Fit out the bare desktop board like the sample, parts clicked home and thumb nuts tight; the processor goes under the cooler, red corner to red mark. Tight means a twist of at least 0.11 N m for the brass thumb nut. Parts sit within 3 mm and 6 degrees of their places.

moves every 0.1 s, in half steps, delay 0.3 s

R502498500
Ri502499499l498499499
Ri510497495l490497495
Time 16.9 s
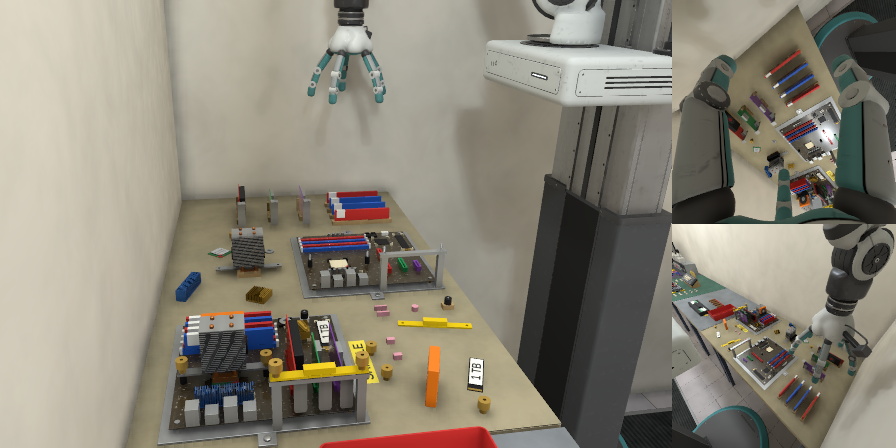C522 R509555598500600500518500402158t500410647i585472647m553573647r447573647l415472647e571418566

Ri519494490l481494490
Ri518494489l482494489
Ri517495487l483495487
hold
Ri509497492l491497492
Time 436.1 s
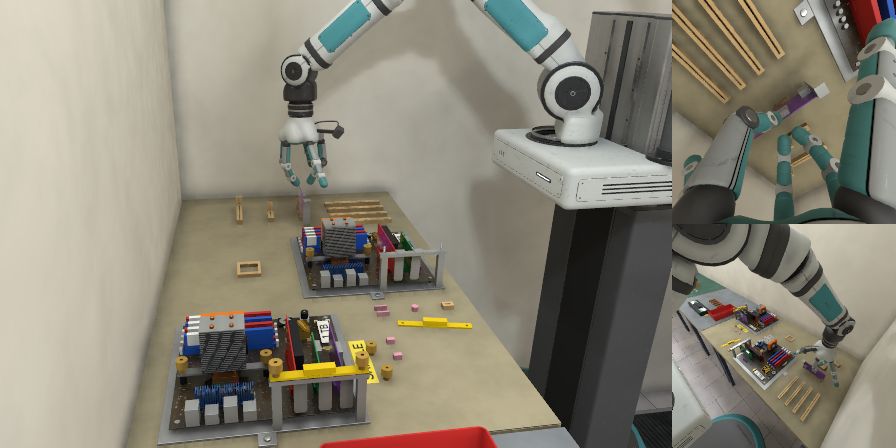C522 R482606586502600491401501484020t500482647i612464630m511514646r490515646l387464629e560483572

hold
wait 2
R504498498
hold
hold
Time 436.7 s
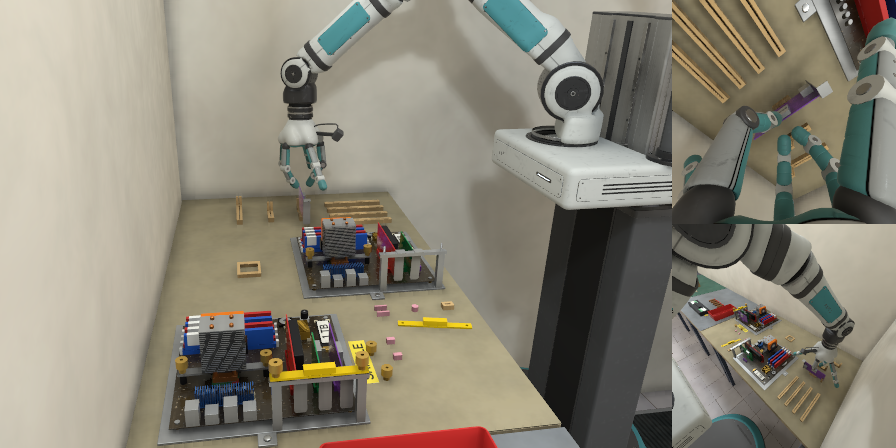C522 R481606586501600492401500484020t500482647i612464630m511514646r490515646l387464629e560483572

hold
R502510500
R504520500
R504524500
R502520500
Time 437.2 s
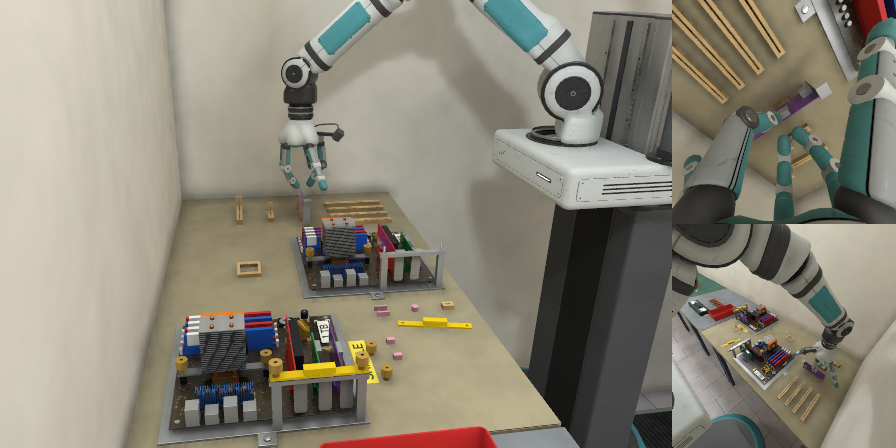C522 R482606586501600492401500484020t500482647i612464630m511514646r490515646l387464629e560483572

R502518500500502500500
R502514500
R502508500
Rt500502500i501499499m499499500r501499500
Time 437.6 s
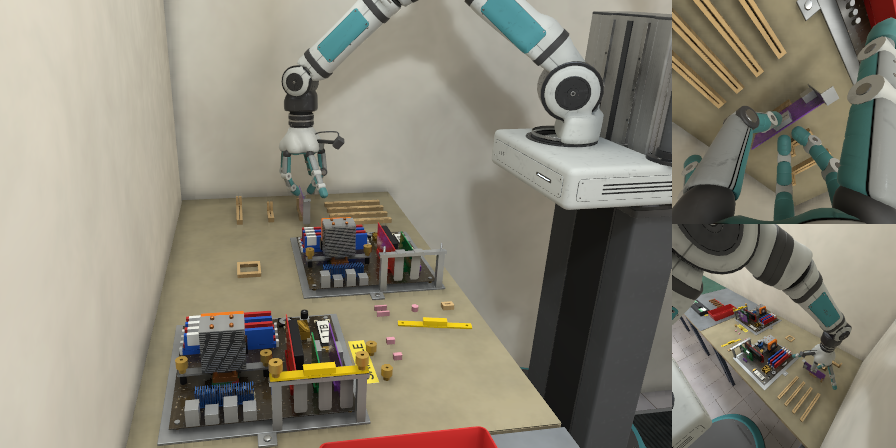C522 R482612586502600492401500484020t500482647i612464630m511514646r490515646l387464629e558485573

Rt500505500m497496500r503496500
Rt500505500
Rt500505500i501500499m497496500r503496500
Rt500505500m497496500r503496500
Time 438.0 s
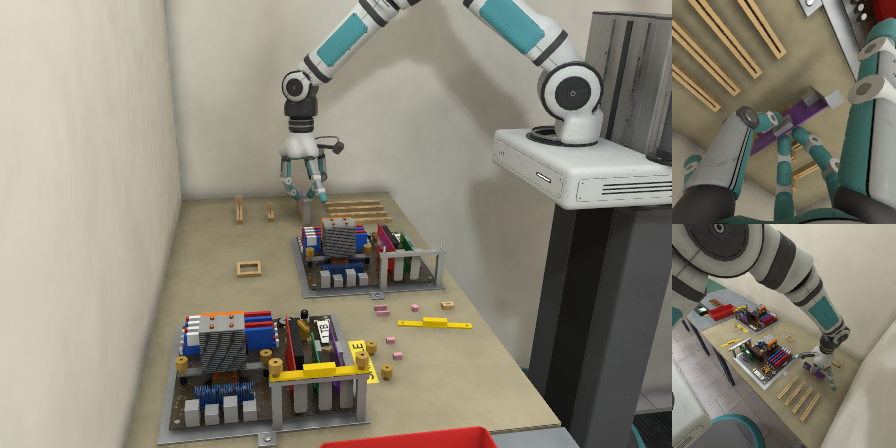C522 R482613586501600492401500485018t500484647i612464630m510514647r490514647l387464629e558486573

Rt500502500m497496500r503495500
Rt500507496m496494496r504494496
Rt500522484i499501501m488484486r512484486l504501504
Rt500534471i496501503m482476475r518476475l506502505
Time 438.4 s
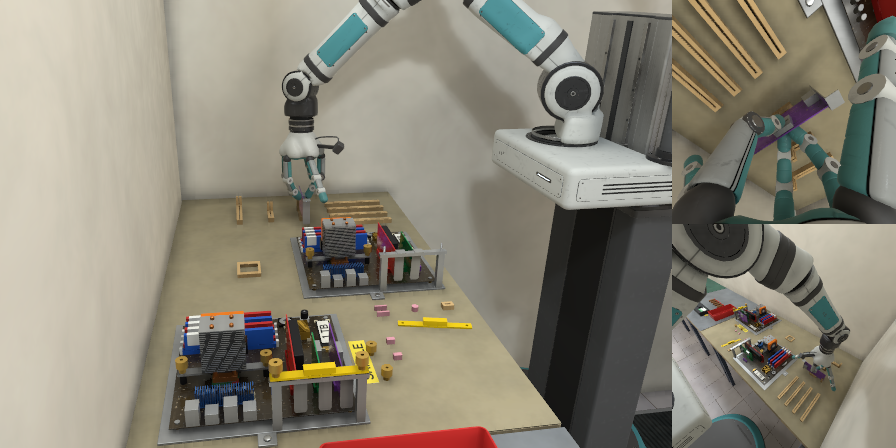C522 R482613586501600492401500485009t500489648i611464630m508510648r493511648l387464629e558486573

Rt500535467i494502505m481474473r519473473l506502505
Rt500535469i494502505l506502505
Rt500534469i496501503l506502505
Rl506502505
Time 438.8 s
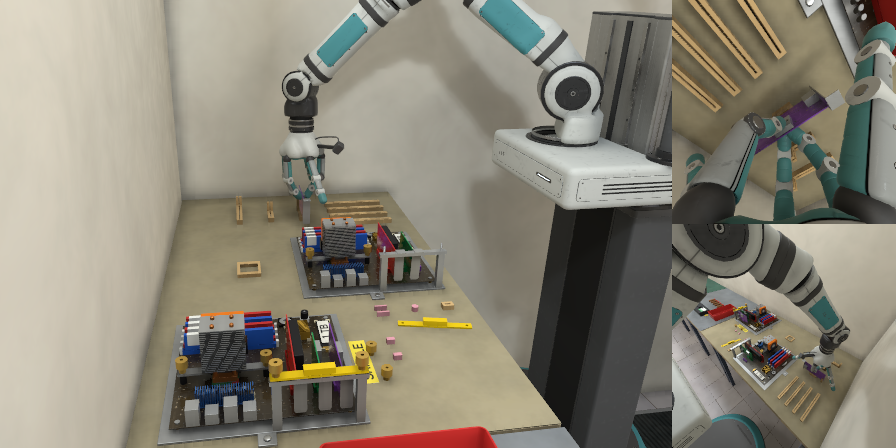C522 R482613586502600492401500485004t500491646i606465635m506509646r494509646l392465633e558486573

Ri498501501l506502504
hold
Ri497501502m482473474
Ri495501503l504501502
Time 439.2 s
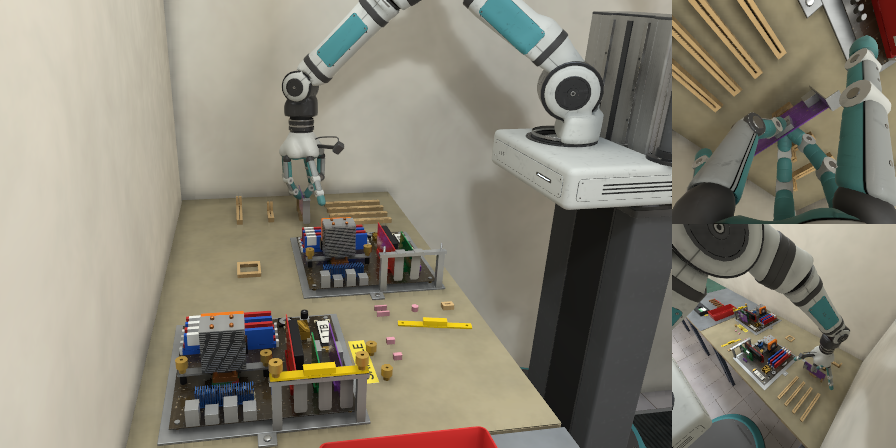C522 R482613586502600492401500485004t500491645i601467639m506509646r495509646l398467639e558486573

R502494500l505502503
R502480500
R504464498i498501501l504501502
R512452492
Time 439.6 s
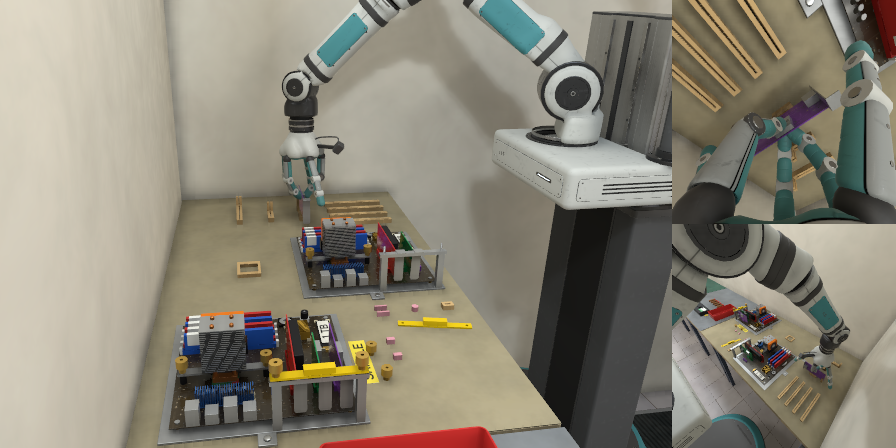C522 R482613586502600492401500485004t500491645i596469642m506509646r495509646l404469642e558485573

R525448481
R551454466i498501501l503501501
R574464453
R592474444
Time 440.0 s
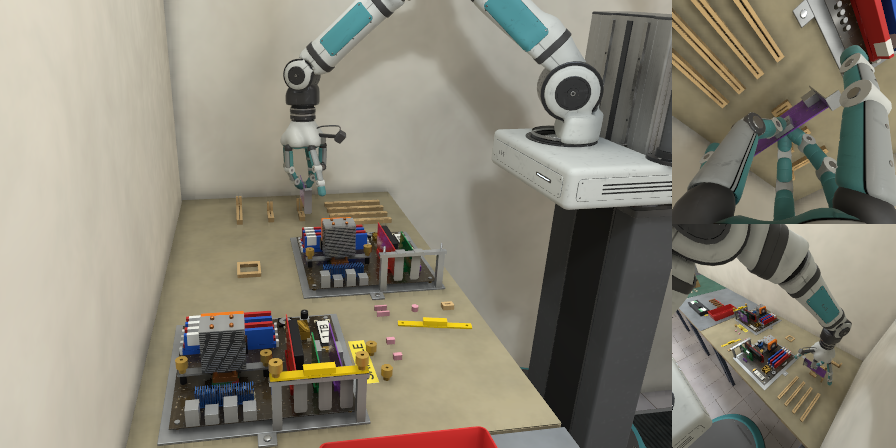C522 R485604584501600492401500485004t500491645i594469643m506509646r495509646l408470644e563480571

R600482442
R602490444
R600494442
R598496438
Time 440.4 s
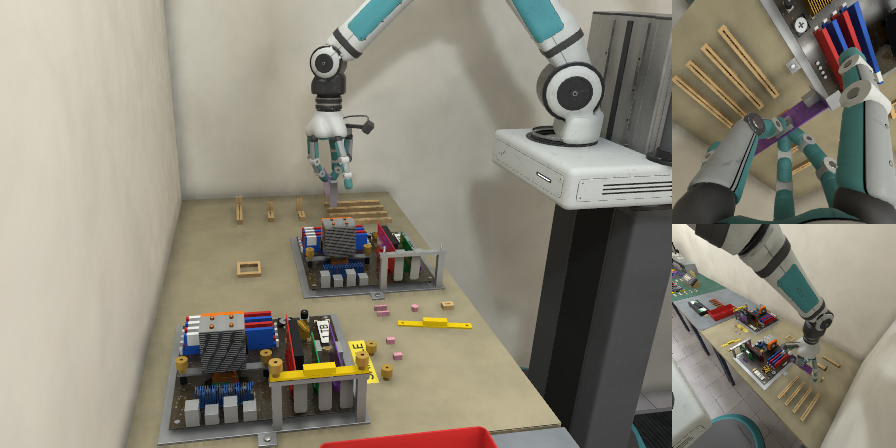C522 R503598572501600492401500485004t500491645i592470644m506509646r495509646l411471645e578468565

R596496434498498498500
R589496427t500533470i498500500
R579498417
R560500406i498501501r517473474
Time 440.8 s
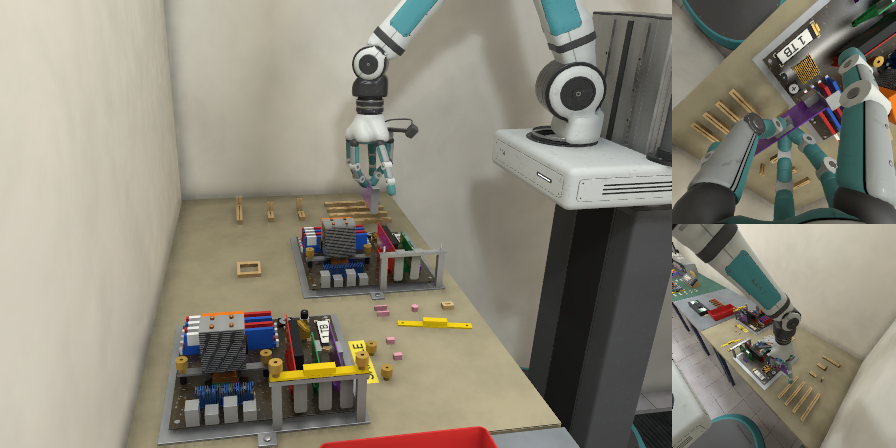C522 R525597558501600492401500484004t500491645i592470644m506509646r495509646l411471645e594461559

R542500396
R524504391
R512512391
R510520408
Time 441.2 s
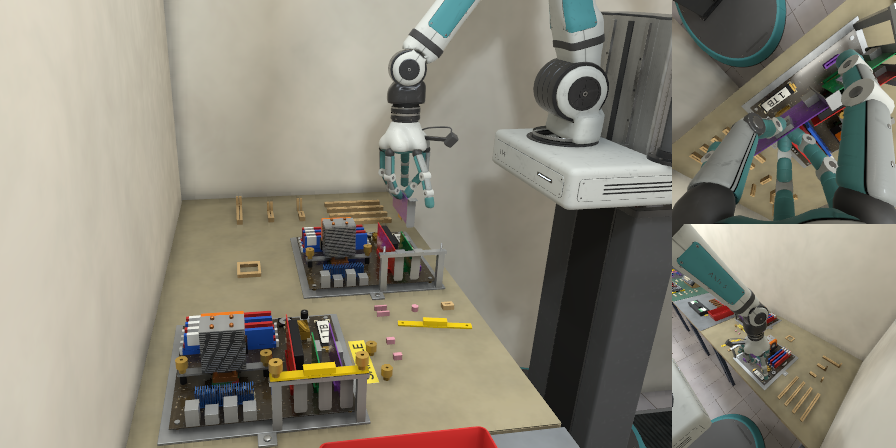C522 R539597537501600492401500484004t500491645i590471645m506508646r495509646l411471645e604458554

R513526429
R512532459
R505534484
R502522498
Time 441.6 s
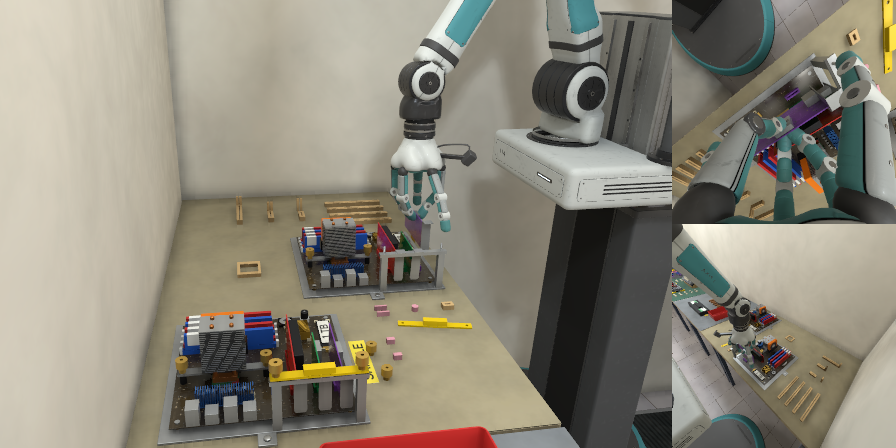C522 R542602517502600492401500484004t500491645i589471645m506508646r494509646l411471645e599460547

hold
hold
hold
hold
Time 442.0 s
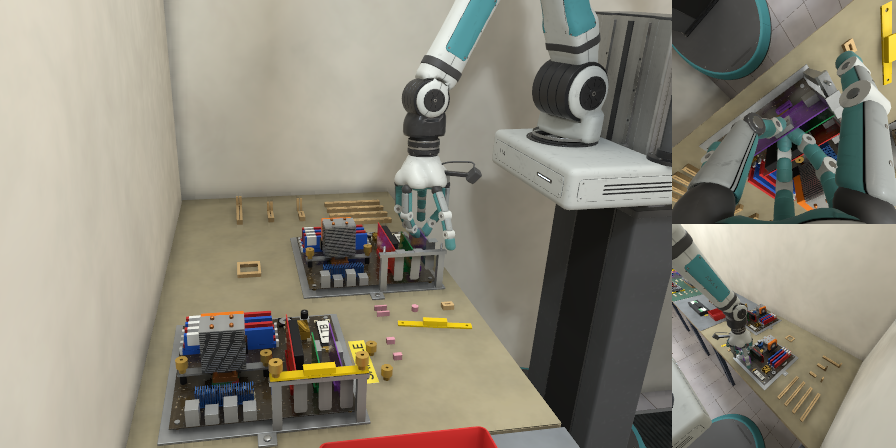C522 R543607514502600491401500484004t500491645i589471645m506508646r494509646l411471645e595461545

hold
hold
R500498504
hold
Rm483473474r517472473
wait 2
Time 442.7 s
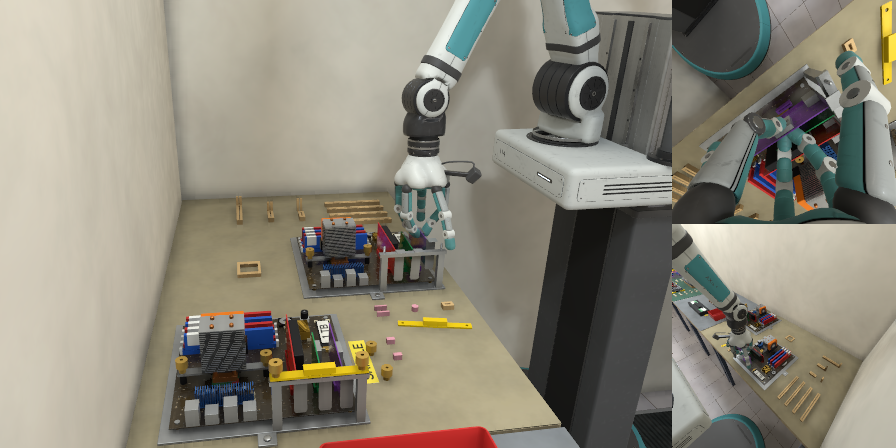C522 R543607514502600491401500484004t500491645i589471645m506508646r494509646l411471645e595461545

R506506500498500508500
R510512496496502512500
R508510498498502508500
R502508502
R500508502
R500510502
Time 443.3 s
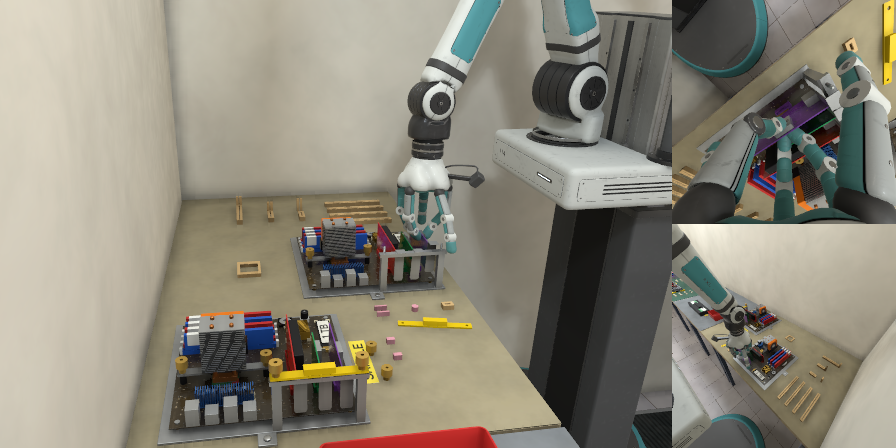C522 R544609514497599490401495485004t500491645i589471645m506508646r494509646l411471645e596461544

R502514502
R502518502
R500524502t500534469m481474474r518474474
R500528502
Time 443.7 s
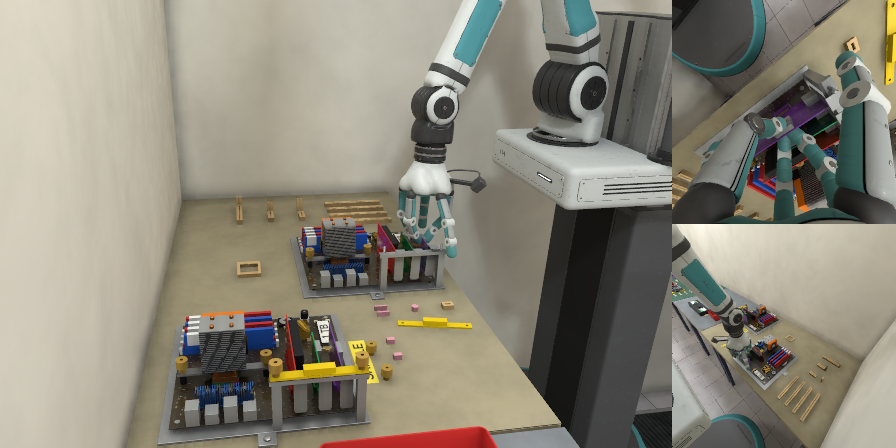C522 R544610514496599490401494485003t500491645i589471645m506508645r495508645l411471645e594461544

hold
hold
R500508502
R500498502t500527479m485479482r514479482
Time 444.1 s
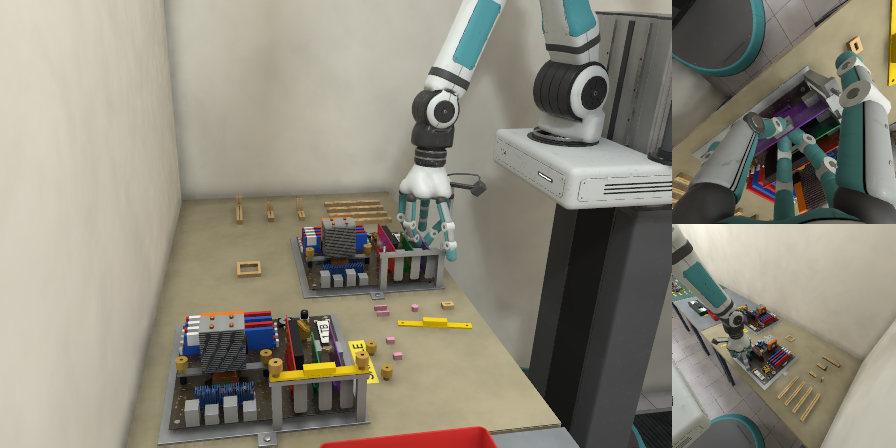C522 R544612514495599490401494485003t500491645i589471645m506508645r495508645l411471645e593462543

R500496502t500510494m494492495r505492495
Rt500500499m500499500r500500499
R502494502t500500499m500500499r500500499
R502490502t500501499m500500499
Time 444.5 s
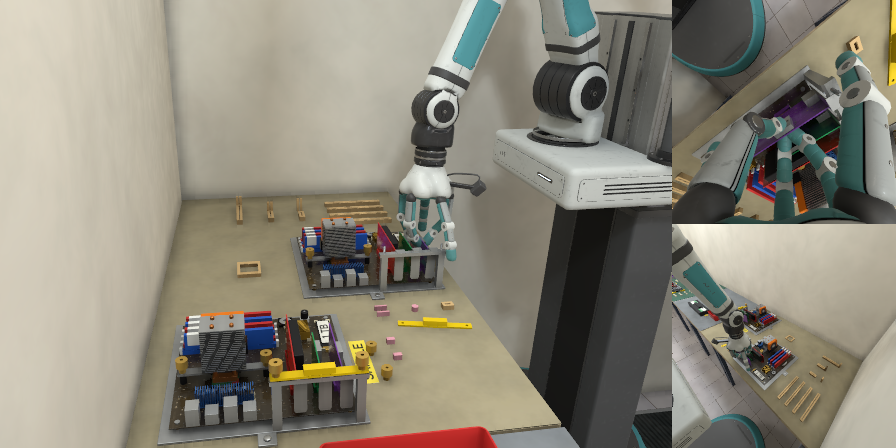C522 R544611514496599490401494485004t500491645i589471645m506509646r495509646l411471645e594462543

R498492502r501499499
R494494502
Rr502498499
Rt500503499
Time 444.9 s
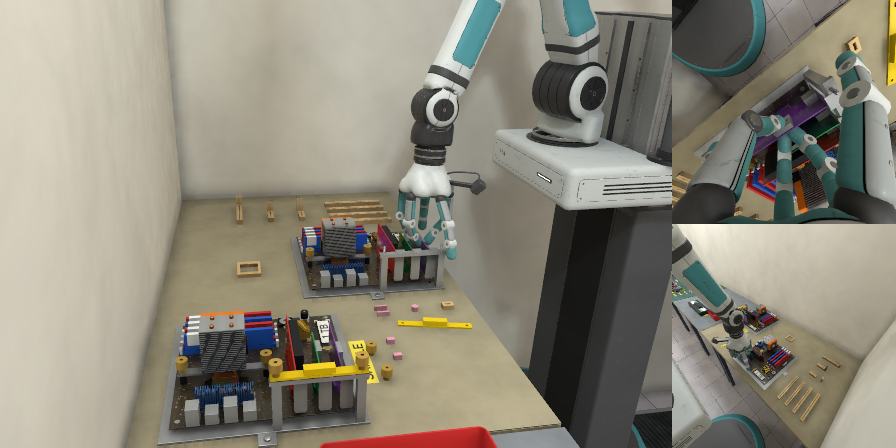C522 R544610514496599490401495485009t500488646i589471645m507510646r493511646l411471645e594462544

R502494502t500503498m498498498
R504490502t500504498m498498499
hold
R502496504
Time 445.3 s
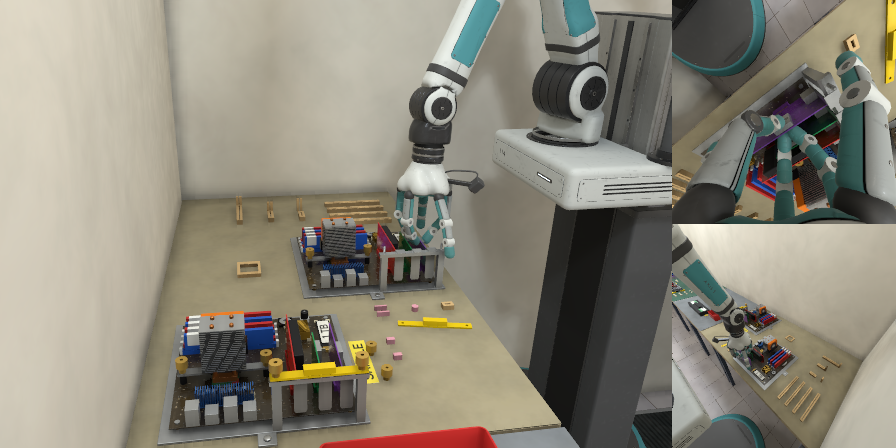C522 R543610514496599490401495485009t500488646i589471645m508510646r493511646l411471645e594462544

Rm499499499
Rr501499499
Rt500501499
hold
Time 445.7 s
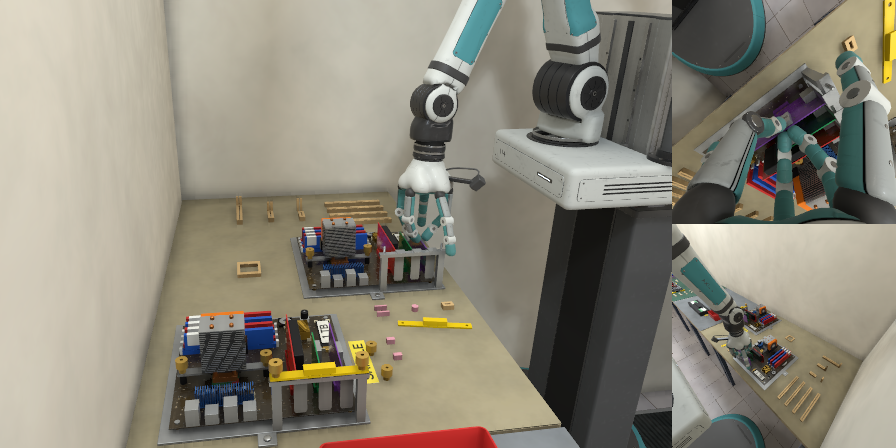C522 R543609514496599490401495485006t500491645i589471645m507510646r493510646l411471645e595461544

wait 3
Rt500499500
hold
hold
R502482500500504500500t500500501
R502464494500510500500t500497501m500501500r500501500
R505458474500524498500t500492501i510497495m503505500r497505500l490497495
R508464454500538496500t500492501i513496492r496505500l484495491
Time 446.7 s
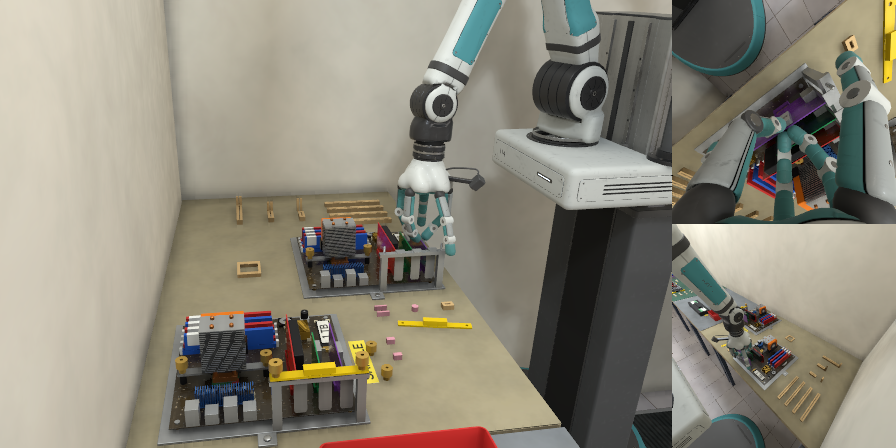C522 R543608514496599491401495486006t500490644i589471645m507510646r493510646l411471645e597461545

R510476438500552494500t500494501i516495489m503505501r496504501l485495490
R509484430500564492500t500497501i514495489l488496491
R509490428502570492500l491497493
R509496430502574494500i506498495l494498495
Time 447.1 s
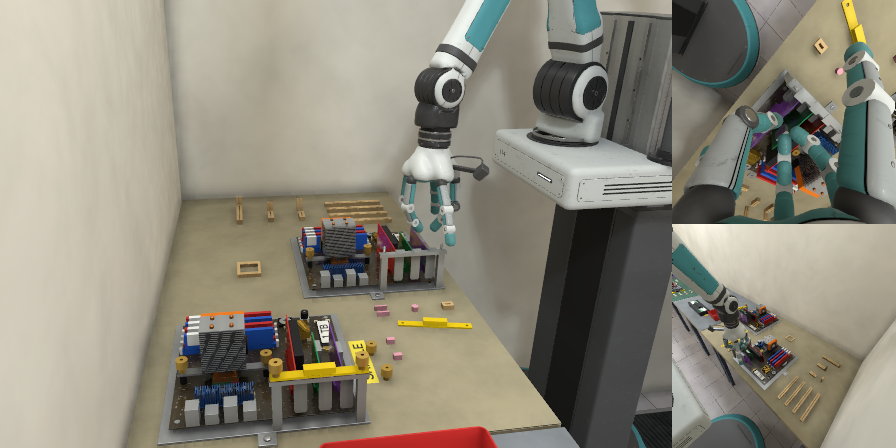C522 R544600504496600492401497514019t500482646i601467638m510514646r490514646l397467638e602459544

R511498432500576494500r500501500l497499497
R511504432500576494500i502499498l498499498
R511510430502578494500
R509522430502578496500
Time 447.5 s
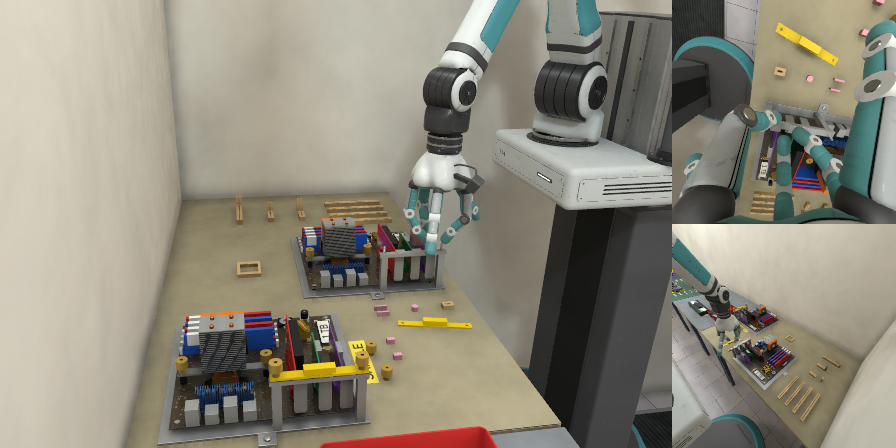C522 R546599488498600495423501564022t500481646i611464630m511515646r489515646l389464631e599461537

R509534432502578498500
R508550446502572498500
R507564462500560498500
R503560482500540500500
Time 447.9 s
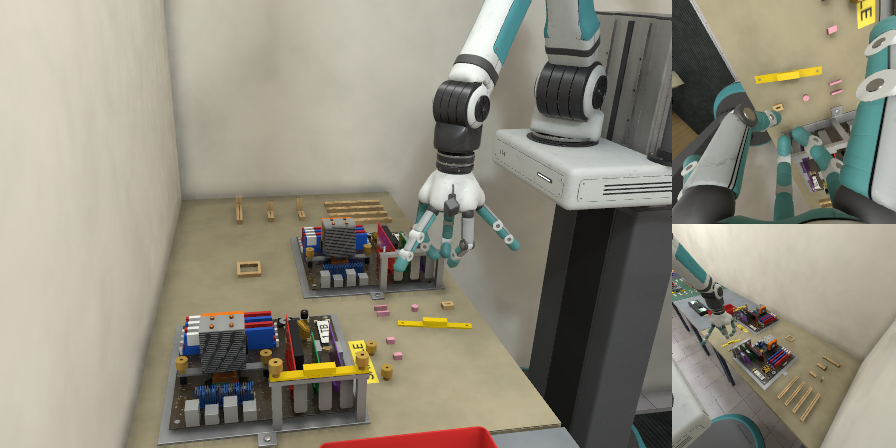C522 R548604472499600499473501596022t500481646i612463629m511515646r489516646l387463629e594467525

R502546496500520500500
R502526502498508500500
hold
R502498502
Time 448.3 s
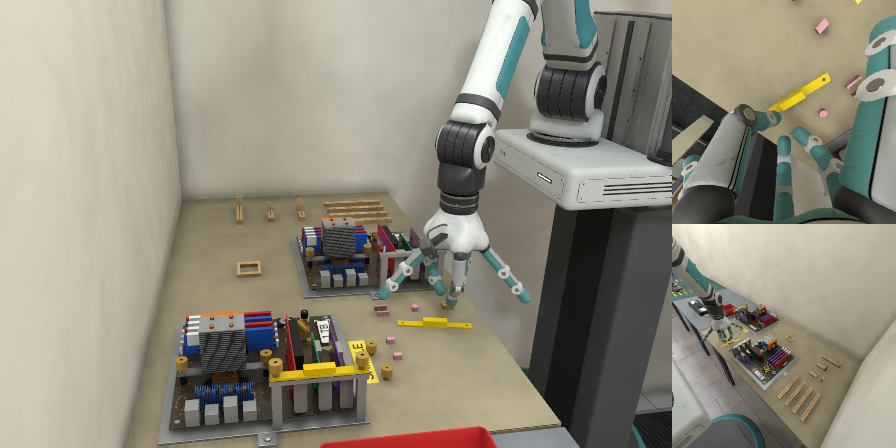C522 R549617466500600501505499600022t500481646i612463629m511515646r489516646l387463629e588474515

R502498502500500500500
hold
hold
R490502498
R480508495
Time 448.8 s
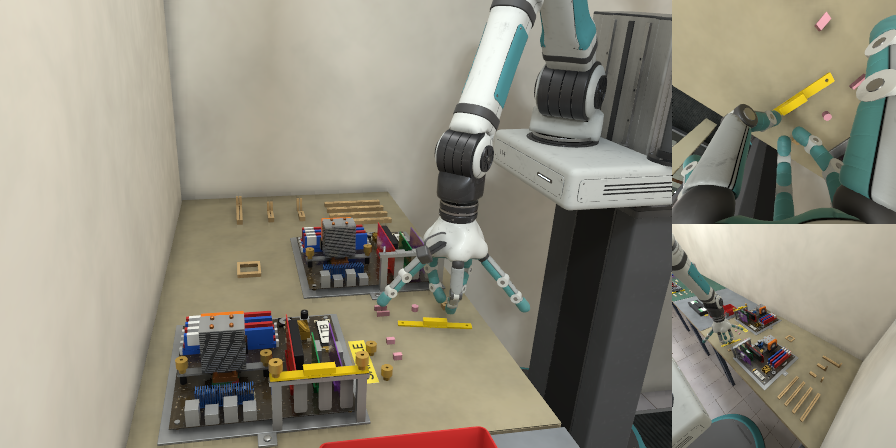C522 R549618466500600500506500600022t500481646i612463629m511515646r489516646l387463629e588475515

R480514495
R484518497
R488518498
R492518500500502500500
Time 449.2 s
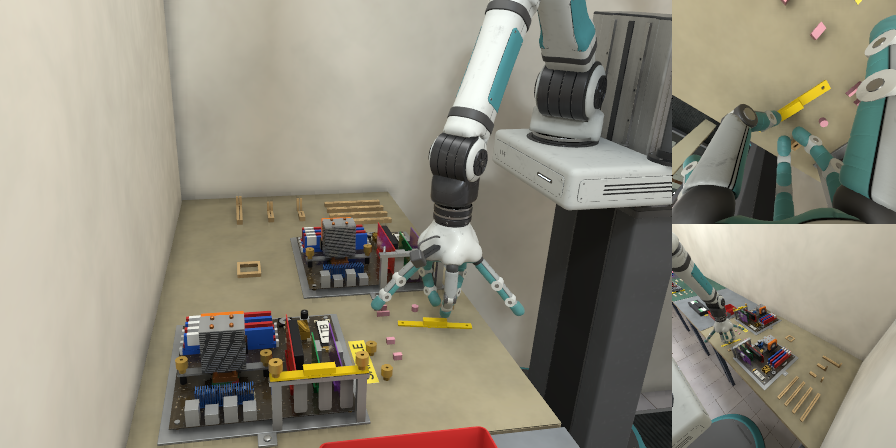C522 R546621465500600500506500600022t500481646i612463629m511515646r489516646l387463629e585477513

R496516500
R500512500
R502506502
Rt500501500m499499500r501499500
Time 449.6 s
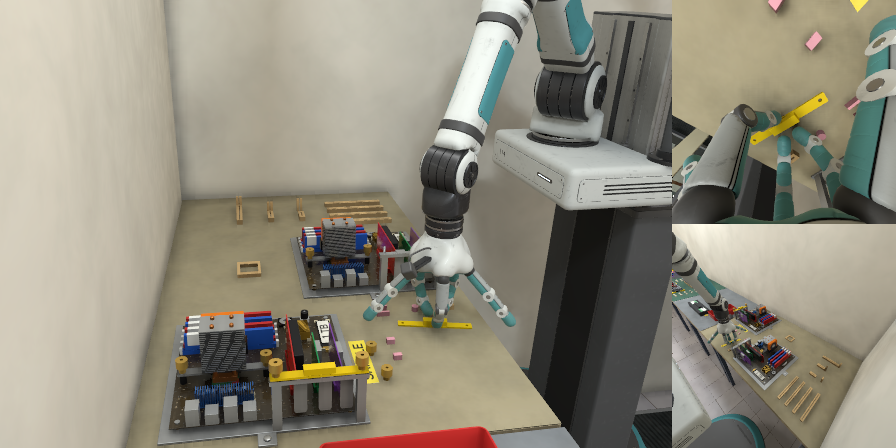C522 R543625464500600500507500600022t500481646i612463629m511515646r489516646l387463629e582480511

Rt500505500m497496500r502496500
hold
Rt500505500m497496500r503496500
Rt500505500m497496500r503496500
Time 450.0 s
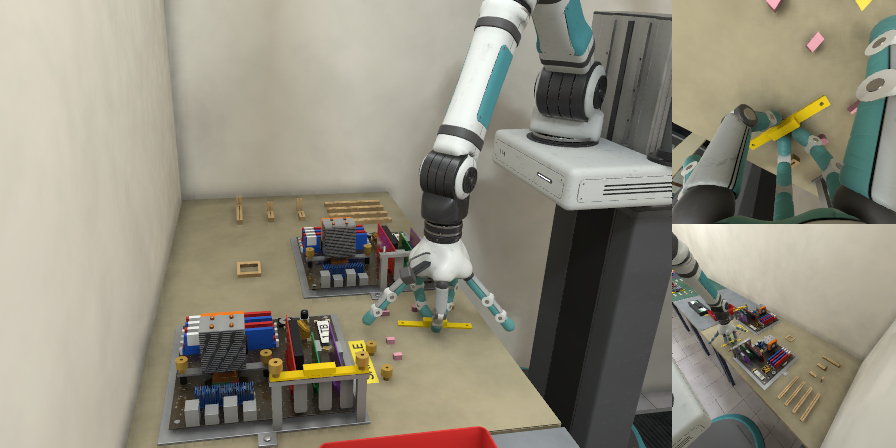C522 R544626464500600500507500600019t500482646i612463629m510514647r490515647l387463629e582481510

Rt500499500m497496500r503496500
Rt500503498m498497498r502498498
Rt500509494i497501503m496494495r504495495l503501503
Rt500514492i494502505m495492494r505492494l506502505
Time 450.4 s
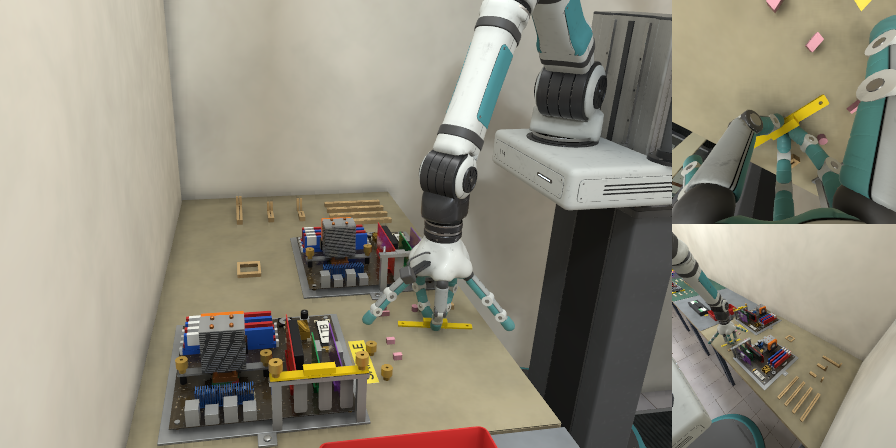C522 R544626464500600500507500600012t500486647i612463629m508511648r492511648l387463629e582481511

Ri494502505m495491494r505492494l506502505
Ri494502505l506502505
Ri494502505l506502505
Ri494502504l506502505
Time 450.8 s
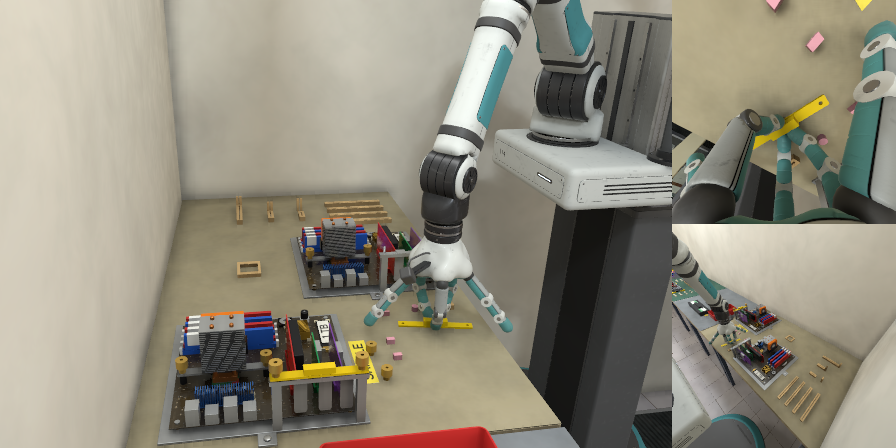C522 R544626464500600500507500600009t500487646i608465633m507510646r493510646l392465634e582481510

Ri494502504r504492495l506502504
Ri494502504l505502504
Ri493502504l504502503
Ri493502504l503501502
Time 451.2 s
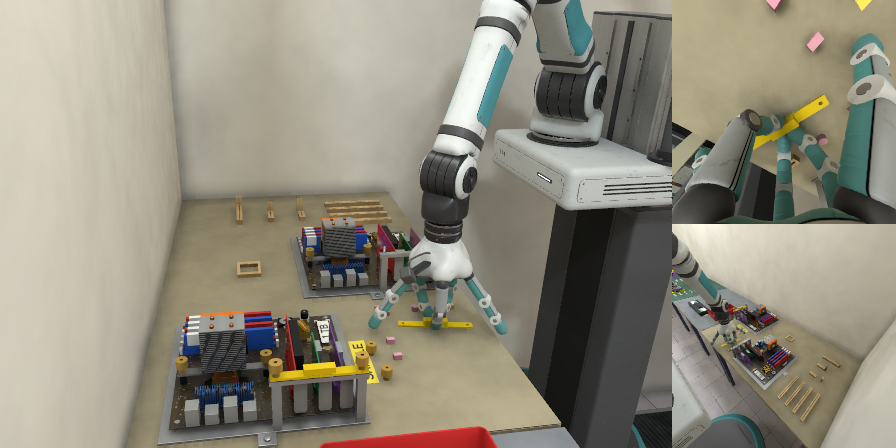C522 R544626464500600500507500600009t500487646i601467639m507510646r493510645l399467639e582481510

R502496502i493502504l500500499
R502480502i494502503l500500499
R500460504500498500500l502501501
R500434506500494500500i498501501l506502503
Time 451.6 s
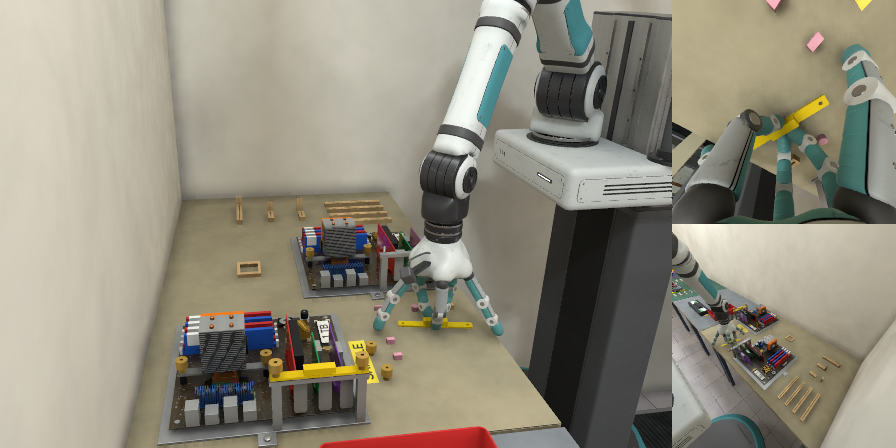C522 R544626464500600500507500600009t500487646i593470643m507510646r493510645l403469642e582481511

R498414512500490500500
R497406522500488500500
R495408536500488500500m496490494r503491496l504501502
R492426550500488500500
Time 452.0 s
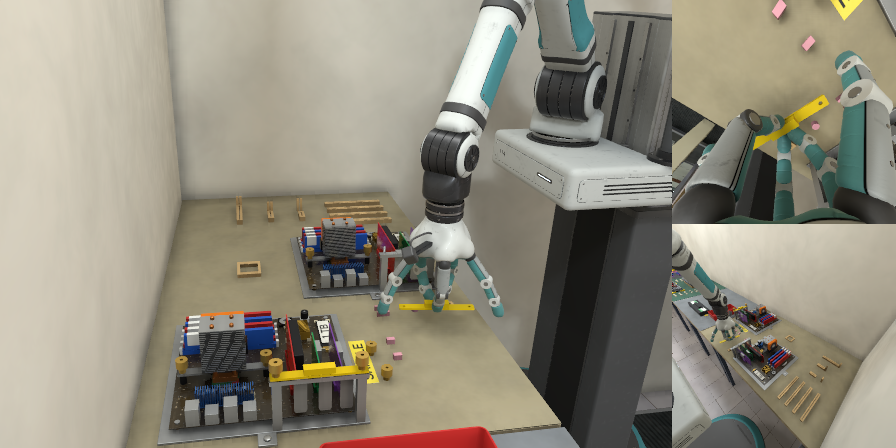C522 R543613465500600500502500600009t500487646i589471645m507510646r493510645l407470644e587474517

R488448562500488500500
R483472577500488500500
R481490589502488500500
R483504585502490500500
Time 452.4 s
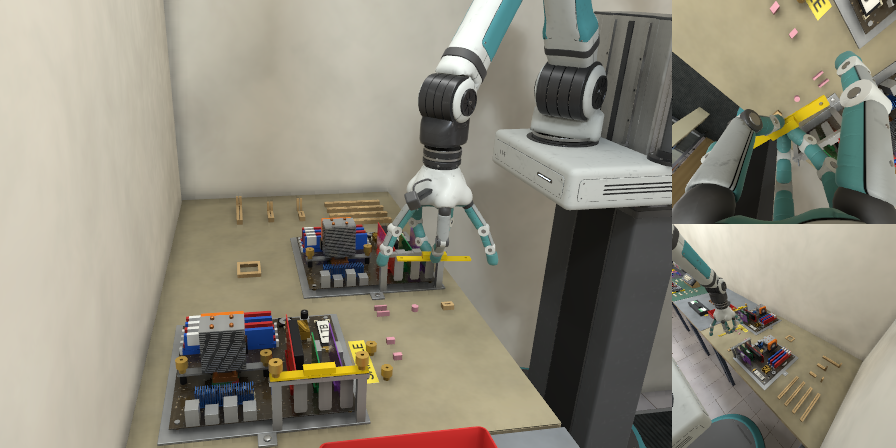C522 R541597476500600499493501600009t500487646i589471645m507510646r493510646l411471645e594465530

R487512571500492500500
R492520544
R497524522502498500500
R500516508
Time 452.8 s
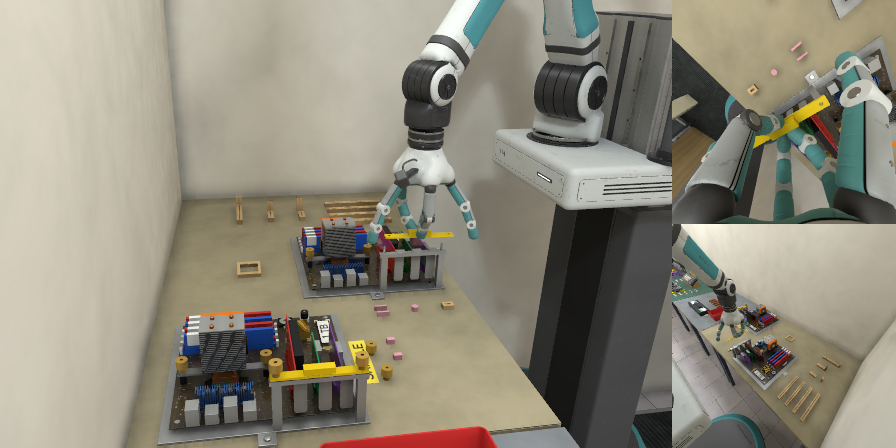C522 R537597493500600499485501599009t500487646i589471645m507510646r493510646l411471645e595463537

hold
hold
hold
hold
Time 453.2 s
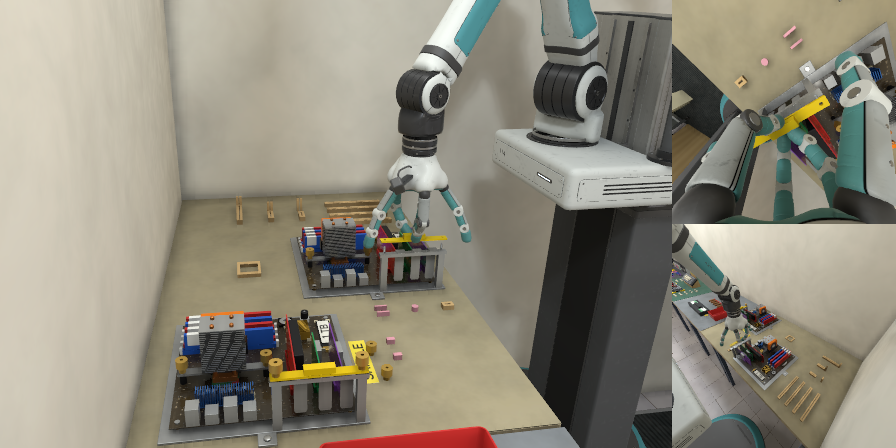C522 R537600496500600500484500599009t500487646i589471645m507510646r493510646l411471645e593463537

R500500502498500500500m497490494r503491495
R500502502494500496500
R500504504494500494500
R500508502
R502510502
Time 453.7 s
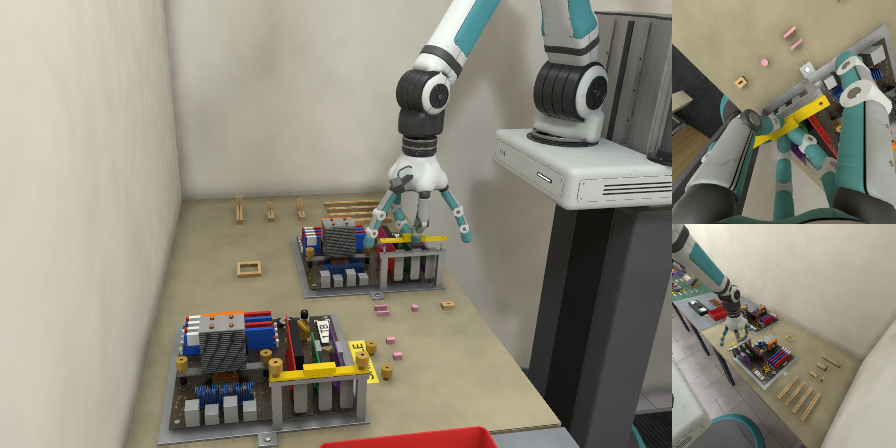C522 R537601496501600498484502599009t500487646i589471645m507510646r493510646l411471645e593463537

R502508502
R502508502
R500510502
R500510502
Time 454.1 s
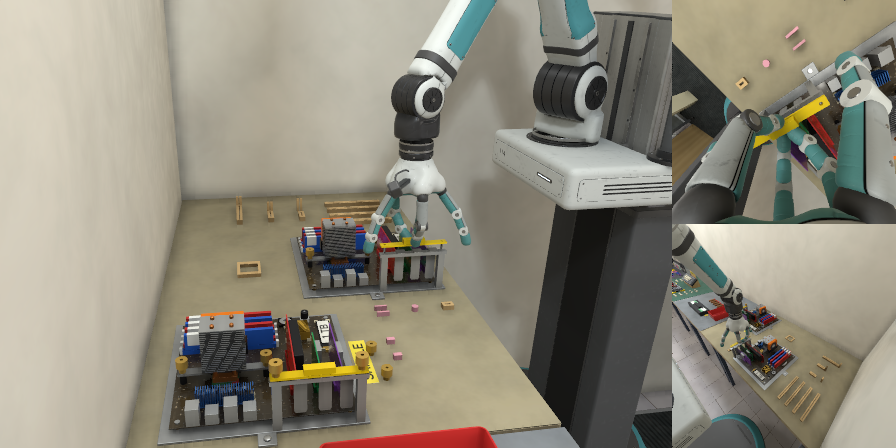C522 R537603496503600497484503599009t500487646i589471645m507510646r493510646l411471645e591464536

R502508502
R502506502
hold
Rm498490495r502491495
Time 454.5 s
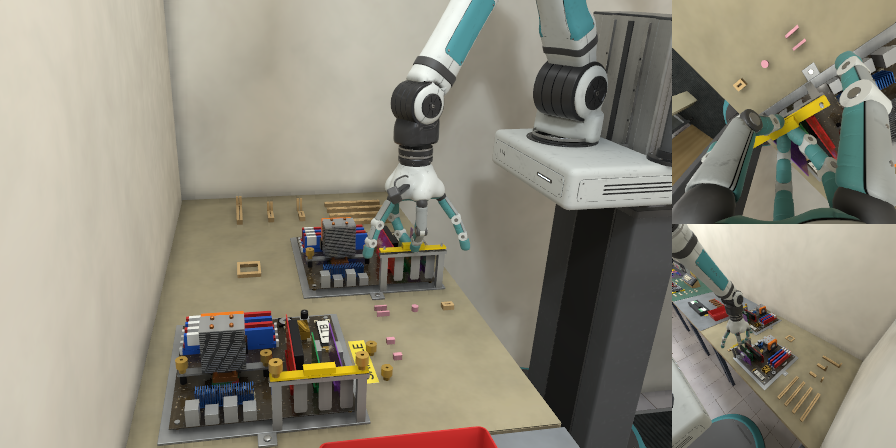C522 R537606496503600497484503599009t500487646i589471645m507510646r493510646l411471645e589465535

hold
hold
hold
Rt500510495m498492497r502493497
Rt500503498m500497499r501498499
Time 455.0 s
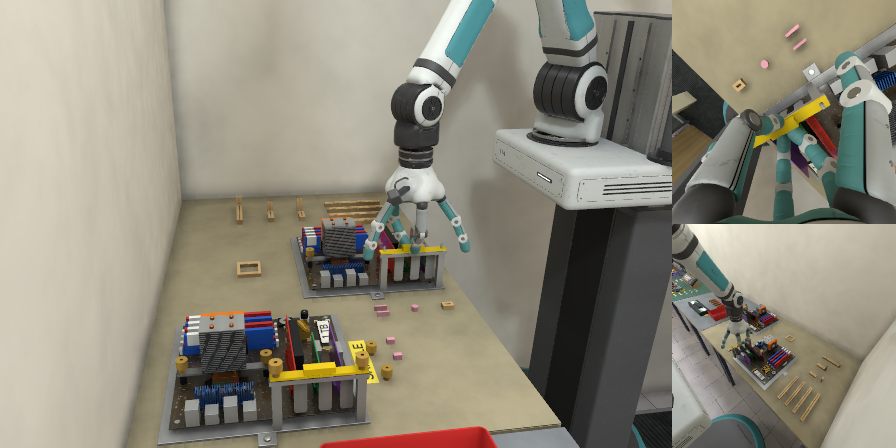C522 R537606496503600497484503599009t500487646i589471645m507510646r492510646l411471645e589465535

Rt500499500m500500499r500501500
Rm500501500
Rm501501500r499501500
Rt500499500
Rt500497500m502502500r497502500
Rt500496500m503503500r497503500
Rr497503500
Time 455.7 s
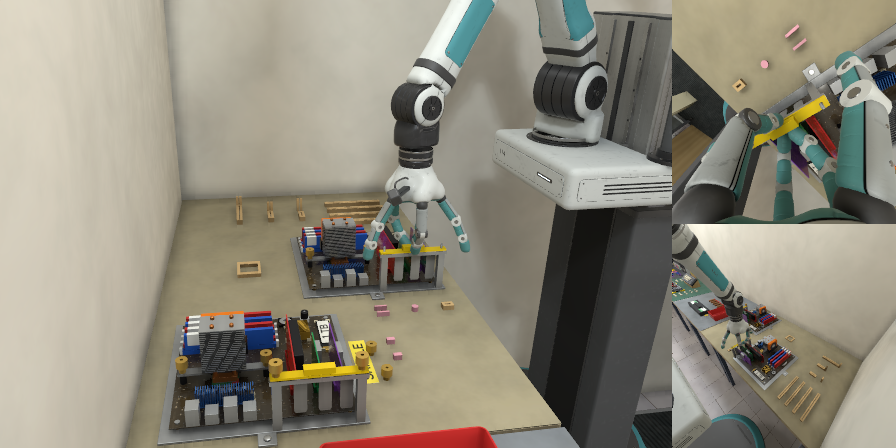C522 R537606496503600497484503599013t500485647i589471645m508512646r492511646l411471645e589465535

Rt500499500i508497496m502502500l492497496
Ri513496492r499502501l487496492
Ri513496492m501501500l487496492
Rt500499500i513496491l487496491
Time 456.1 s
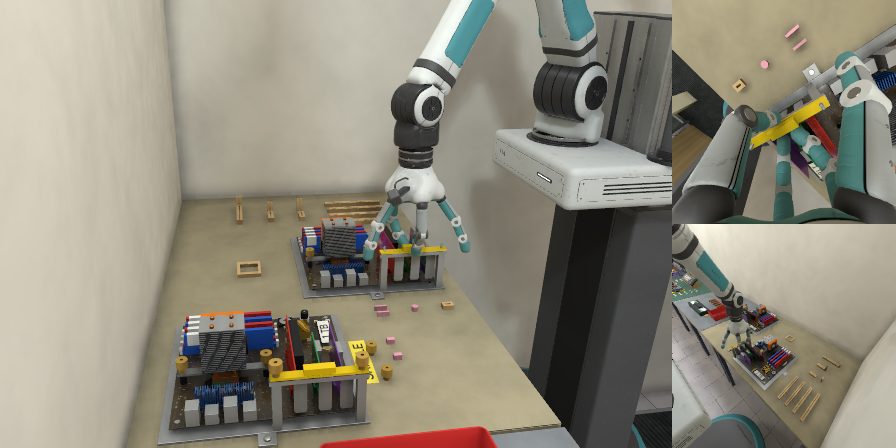C522 R537606496503600497484503599020t500481647i591470644m510514646r489514646l409470645e589465535

Ri510497493l488496491
Ri508497493l491497493
R502496502i505498495
R502486502i504499497
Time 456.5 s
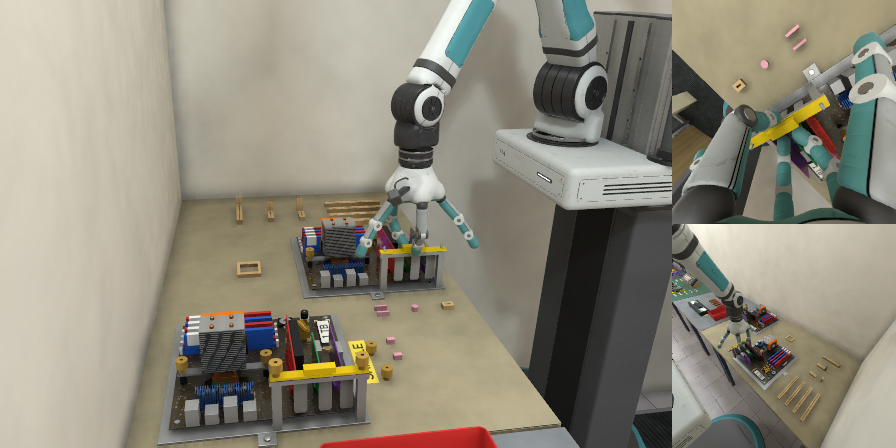C522 R537606496503600497484503599022t500481647i607465634m511515646r489515647l393465634e589465535

R502478502l499500499
R500484504
R500494504
hold
